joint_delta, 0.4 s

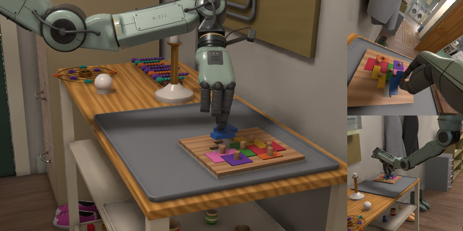R joints 29 50 53 -38 -103 86, 617 -443 78, 0 0 -100, -56 -83 0, 1, tips 19 40 149, 22 69 150, 8 53 86, -13 49 76. Torso joints 547. Camera -84 -1263 478, 54 77 -34, 82 -57 1

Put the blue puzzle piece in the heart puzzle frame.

R497525444504502550499t500502499i500498500m500500500r500500500
